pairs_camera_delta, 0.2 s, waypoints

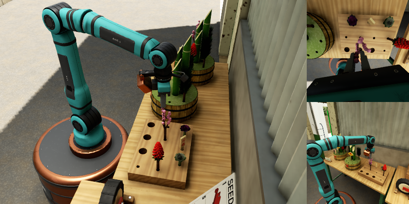R 41 3 1153, 1 79 61, 6 61 -79, 16. Camera 971, 0 -79 -62

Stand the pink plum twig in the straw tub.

position x=+0 y=+0 z=+0 grip=-2
